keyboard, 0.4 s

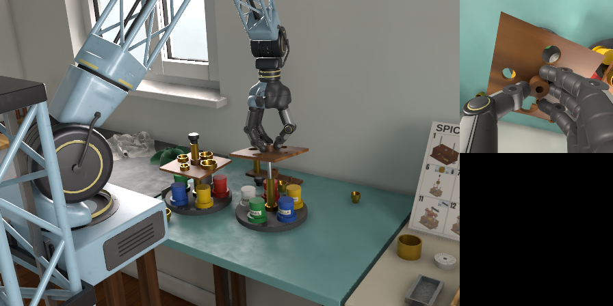R 88 489 1327, -1 100 -6, -92 1 40, 24, tips 0 -20 174, 30 13 176, 0 27 179, -30 14 176. Camera 713, -2 36 93, 100 5 0

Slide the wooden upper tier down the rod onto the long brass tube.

> r4 s3 i4 q1 x14 thumb 0 -11 5 index 0 6 2 middle 0 6 2 ring 0 5 1
